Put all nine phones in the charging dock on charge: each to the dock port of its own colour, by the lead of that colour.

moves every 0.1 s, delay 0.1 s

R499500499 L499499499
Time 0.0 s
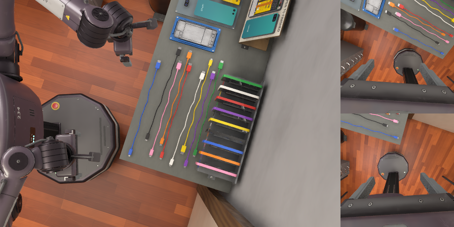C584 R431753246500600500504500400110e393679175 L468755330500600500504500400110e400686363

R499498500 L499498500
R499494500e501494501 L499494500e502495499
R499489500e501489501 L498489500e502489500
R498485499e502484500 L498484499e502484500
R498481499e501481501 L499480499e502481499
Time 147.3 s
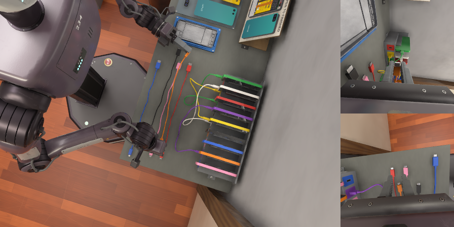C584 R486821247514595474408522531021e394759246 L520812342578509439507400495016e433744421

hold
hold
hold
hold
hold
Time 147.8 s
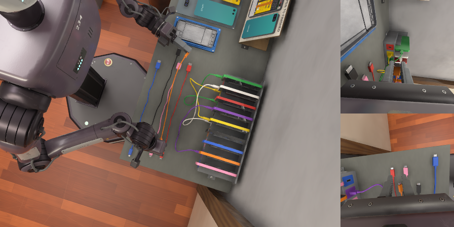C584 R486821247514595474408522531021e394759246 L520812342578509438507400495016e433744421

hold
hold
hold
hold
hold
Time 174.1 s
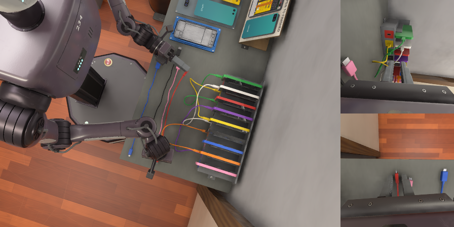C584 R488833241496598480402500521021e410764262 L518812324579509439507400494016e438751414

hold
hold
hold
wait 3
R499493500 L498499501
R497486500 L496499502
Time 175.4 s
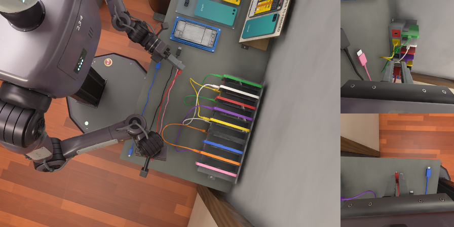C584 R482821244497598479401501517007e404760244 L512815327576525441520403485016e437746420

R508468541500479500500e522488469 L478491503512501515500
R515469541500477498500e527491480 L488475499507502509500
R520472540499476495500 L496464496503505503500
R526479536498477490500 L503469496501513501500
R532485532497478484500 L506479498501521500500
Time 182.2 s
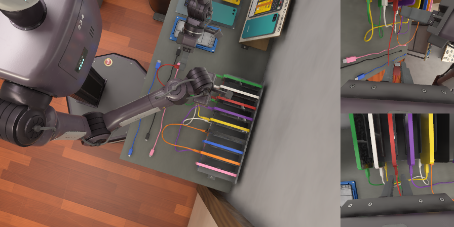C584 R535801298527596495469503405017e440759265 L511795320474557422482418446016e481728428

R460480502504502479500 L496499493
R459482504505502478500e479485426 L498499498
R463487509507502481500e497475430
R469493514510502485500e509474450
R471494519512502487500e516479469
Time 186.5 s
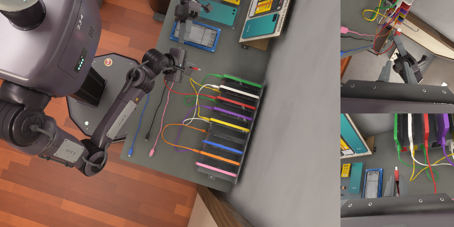C584 R524801324559581507480523405008e439756246 L513790346487503401545411491028e466731432

R537517501484509493500 L500510519514482518500
R525527499489506495500 L499510520514482518500
R512535496495503497500 L498510520514482516500
R504539494499501498500 L497510520516483514500
R500536489 L498510520520485509500
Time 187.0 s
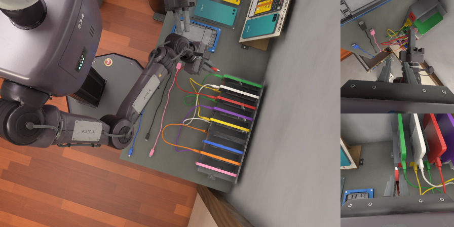C584 R541814324563575479469500405008e458748263 L513796357515531406575434490028e441728436

R500528485 L500510520523487503500e470494496
R502517487 L501511520525489499500e468506486
R503508492 L501512520527490498500e468515478
R501503497 L500511522528491498500e472515477
L499510523527491498500e475514476
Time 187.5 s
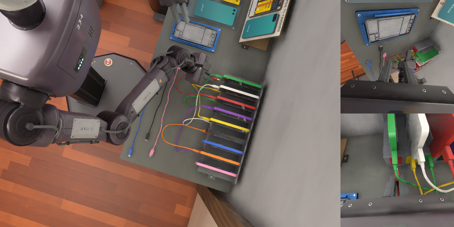C584 R543827319564574479469500405008e456750266 L514803368533568435582444484028e422729431

L500509522527491498500e480510480
R499499499 L500508521526491498500e487505487
L499506517520493498500
L498504512514495499500
L498501506508497500500
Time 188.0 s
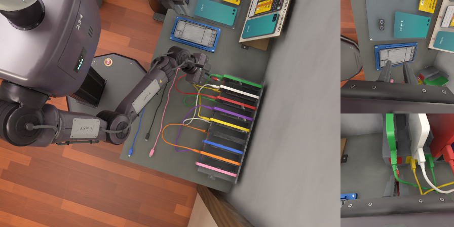C584 R543827319564574479469500405008e456750266 L514807380544587479583451472028e412733422

hold
hold
hold
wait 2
L499500498500500499500
hold
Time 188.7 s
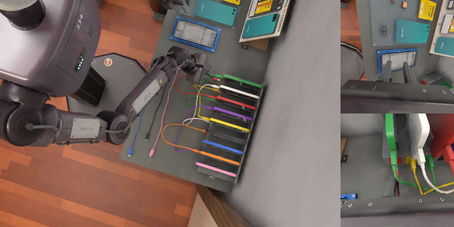C584 R543827319564574479469500405008e456750266 L514808382544588486584453471028e411733421

hold
hold
R501499499
R504499498
R507499497500500499500
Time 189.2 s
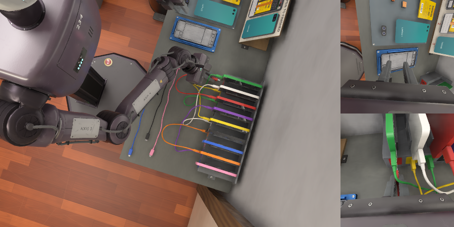C584 R544827319564574479469500405008e456750266 L514808382545588486583453471028e411733421

R509499496
R511498496500500499500
R512499496
R513499495
R518499493
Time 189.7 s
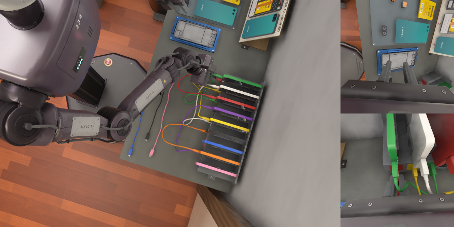C584 R548827317564574479469500405008e458749269 L513808382545588486583453471028e411733421

R519499493
R518499493 L503500499
hold
hold
hold
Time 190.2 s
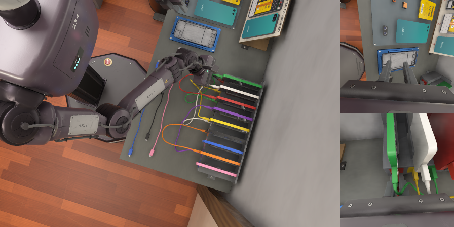C584 R550827317563574479469499405008e458748270 L513807382545588486583452471028e411733421

R515499494
R510499495
R504499497e503499495
R500499498
R498499499
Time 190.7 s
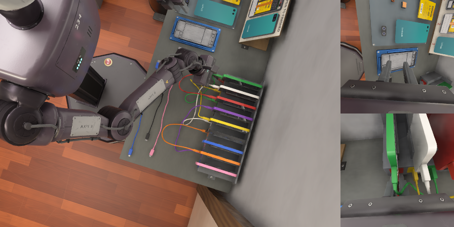C584 R550827317564574479469500405008e459748269 L514808382545588486583453471028e412733421

R497499499
hold
hold
hold
R497499500500500500510
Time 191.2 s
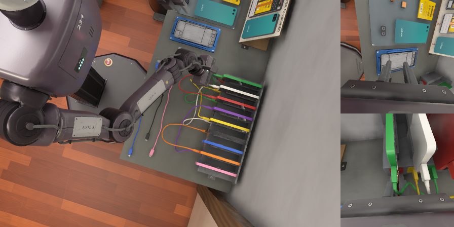C584 R550827317565573479469500405008e459748268 L514808382545588486583453471028e411733421

R497499500500500500509
hold
hold
R498498499
R495495500
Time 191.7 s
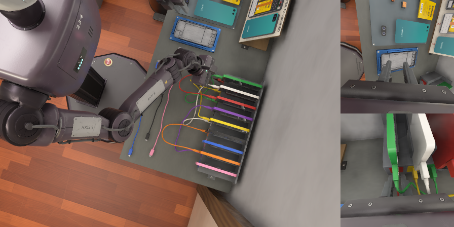C584 R549827317565573479469500405017e458748268 L514808382545588486583453471028e411733421

R491489502
R482479504
R473469507
R466465505500502501500
R462468500502504502504 L498499498
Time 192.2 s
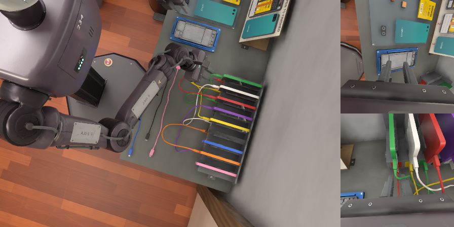C584 R540816320564574479469500405017e457749260 L514808382545588486583453471028e411733421

R460479487505509505500 L497500491500500502500
R459490473507514508500 L497501481500500504500
R459498464508517510500 L496501467500500505500
R458501459510518510500 L494502455501500505500e517519492
R458502459510519510500 L494504451e518516495
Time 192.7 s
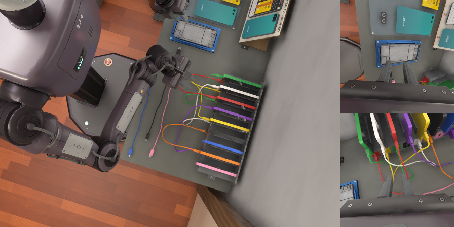C584 R518808308549584477448506415021e448752246 L513809371539591486586458471028e414737419

R460502461510521508500 L495508453501501501500e521513498
R465502466509523503500 L495518466503501505500e521520487
R470502470508524498500 L497526479505500510500e517528471
R474501473508525495500 L499524489504500511500e510528464
R476500474507527493500 L499518496503500510500e504521466
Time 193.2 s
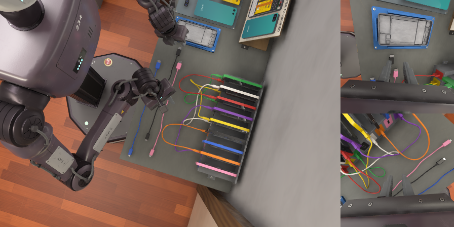C584 R498809289534591477418517446021e428754233 L511818352529595491590470469028e425748412

R476500475507528492500 L498509499e501511478
R477500475507527491500 L498502500500500502500e500503492
R476500476507527491500 Le501501498
R476499476507527492500
R477501476507526493500
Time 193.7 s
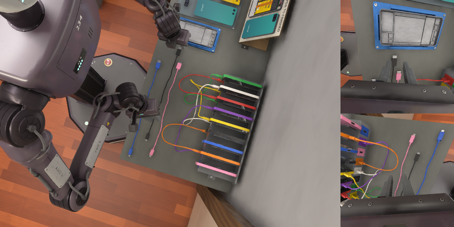C584 R485809275535589471407536497021e427746219 L510822351521597493592478468028e426754403

R479504478507524495500
R486511486506517501500
R491518493505510507500
R493521494504507509500
R496520496503504509500
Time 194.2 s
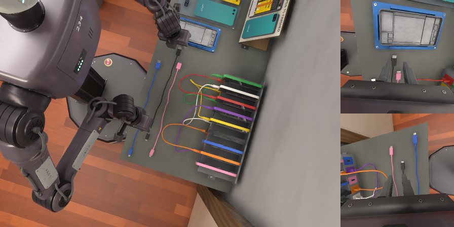C584 R477815267524593472411533532021e414748219 L510822351521597493592478468028e426754403

R498517498502501509500
R500510499
hold
R499499500500500500500
hold
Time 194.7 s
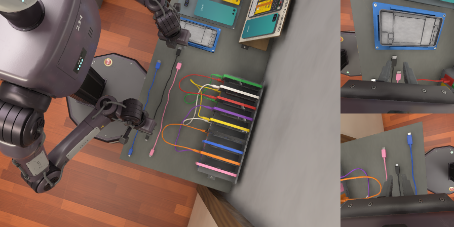C584 R477822266514596474409523535021e403755232 L511822351521597493592478468028e426754403

R499499500
hold
hold
hold
R500500501
hold
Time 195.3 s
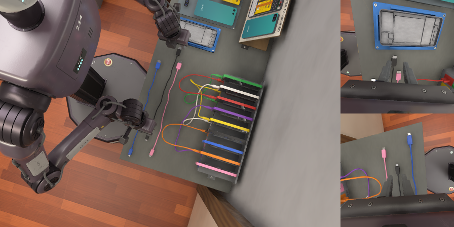C584 R477821266514596474409523535021e403755232 L510822351521597493592478468028e426754403

L499500501
hold
hold
L500502500501501503500
L500507500503502507500
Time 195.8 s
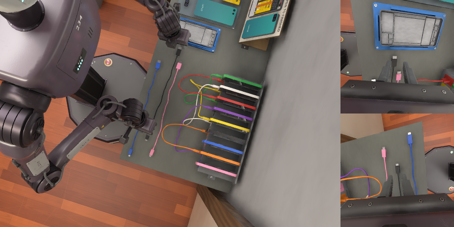C584 R477822266514596474409523535021e403755232 L510822352521598493592478468028e426754403

L501513500504502511500
L500517500504503513500
L499517499503503510500
L499516500502502506500
L499512501501501503500
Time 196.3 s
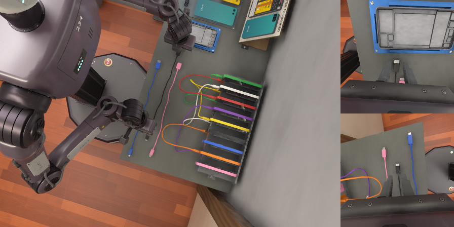C584 R477822266513596474409522535021e403755232 L511830352502600499593498463028e431761385

L499506501501500501472
L499502500
hold
hold
hold
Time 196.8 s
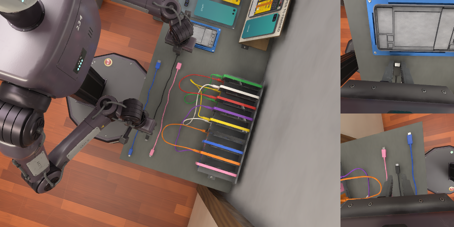C584 R477822266514596474409523535021e403755232 L511833352500600501593500463016e433761386

hold
L499499501
R498499498500499500500 L499495501499500499500
R496499495 L500491500499500496500
R496499493500499500500 L501488499497500490500
R496499494499499500500 L501488499494500484500
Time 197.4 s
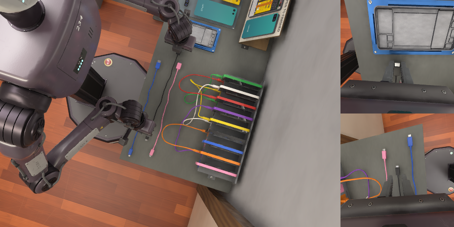C584 R476821265514596474409522534021e401755232 L511830352505600499593495463016e432761387

R497499497 L501490498492500480500e492472565
L501492497491501477500e497465566
L501492497490501474500
L501491497489501473500
L501489498489501472500
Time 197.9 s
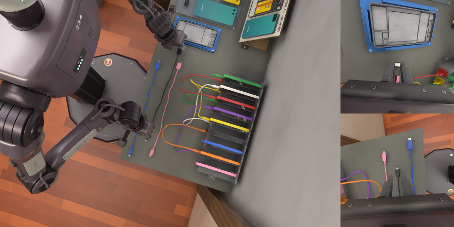C584 R475821264514595473408523533021e400754231 L512825350544588483581453466016e429746418

L501488498490501472500
L499488498489503474500
L498487497488506476500
L497487496487510477500
L496486495486512477500
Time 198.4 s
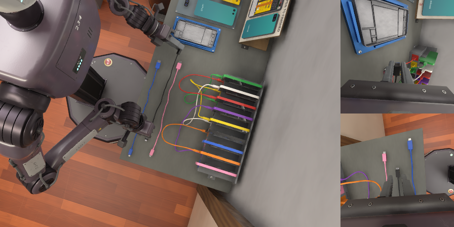C584 R475821263514595473409523534021e400754231 L512819348576552462546414477016e423738424

L495486495486513478500
L494486495487513480500e511505500
L494489496490510484500
L496492498494507489500
L497495498496504494500
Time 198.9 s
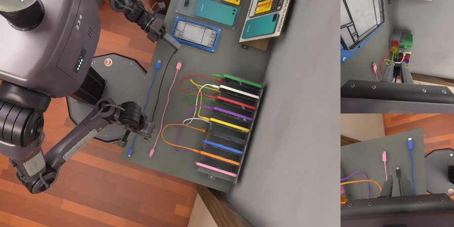C584 R475821264514595473409523533021e400754232 L510813346577512437510401492016e427739424

hold
hold
hold
hold
hold
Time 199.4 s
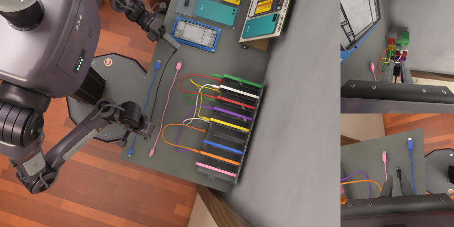C584 R475821264514595473409523533021e400754232 L509812346576508435506400494016e427740423

hold
hold
hold
hold
hold
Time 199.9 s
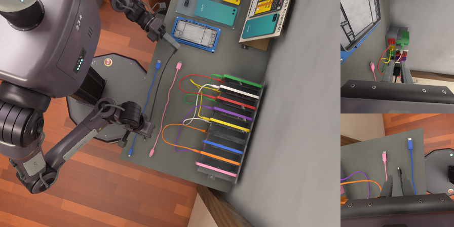C584 R475821264514595473409523533021e400754232 L509812346576508435506400494016e427740423

hold
hold
hold
hold
hold
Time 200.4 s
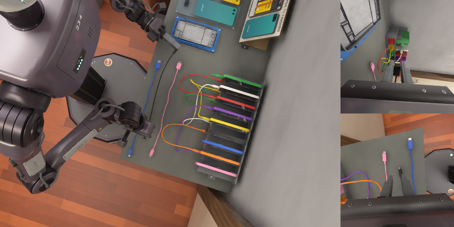C584 R475821263514595473409523533021e400754232 L509812346576508435506400494016e427740423

R500503500501498503500
R500507500502497507500
R498513500503496511500
R498517500504495513500
R498518500503496511500
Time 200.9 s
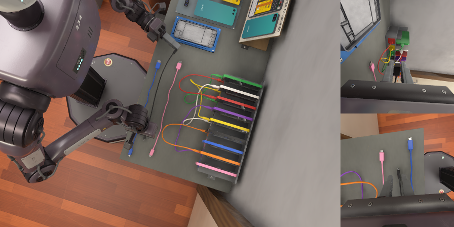C584 R475826263503597477405509529021e398757239 L509812346576508435506400494016e427740423

R498517500502498507500
R499512499
R499506499
hold
R499500500
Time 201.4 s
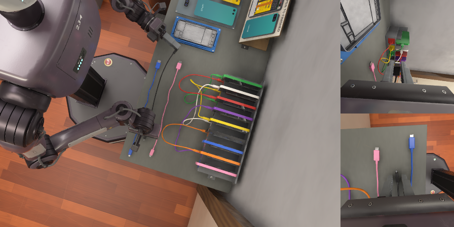C584 R475833263494598480404500527021e398760249 L509812346576508435506400494016e427740423

R499500500500500500479
hold
hold
hold
hold
hold
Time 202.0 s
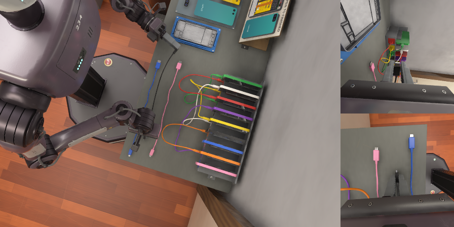C584 R475833264494598480404500527007e398760249 L509812346576508435506400494016e427740423

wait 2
R500494500500499499500 L499497493502504501500
R500486502500498499500 L500494485505509501500
R498474505500493500500 L501491474508516502500
R497463508500487500500 L501488465510522503500
R497456510500480500500 L501487461512526504500
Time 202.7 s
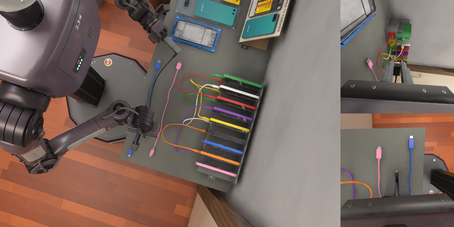C584 R475826265496598480402501521007e399759243 L510810339566515426507401487016e434737428

R498455510499476499500 L500486460512527504500
R507464508498475494500 L499486461512527504500
R518474505497476490500 L498486461513527504500
R527483503496477486500 L498485462513528504500
R534488502496477483500 L499485464512528504500
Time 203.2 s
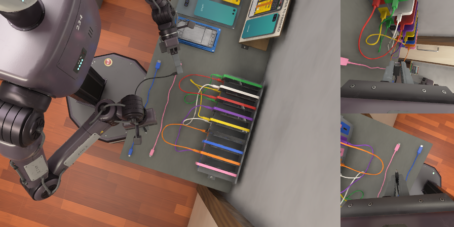C584 R479806269514597478403509478007e404752226 L510803318523537410501407462016e459733432

R536490502497477482500 L500485465512526504500
R535490503497477484500 L500486467512524503500
R533492504497477490500 L499488475509519502500
R531496503496478498500 L499492485506513502500
R527500503495478506500 L499495493
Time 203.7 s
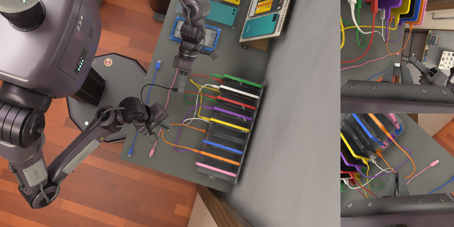C584 R499800270548587485427530438007e402750224 L510796300480556419484417446016e483739417

R526502502494478513500 L499497499501502500500
R525504501494478517500 L499500501
R526505501494478517500
R524508500494481515500
R521512499496486511500
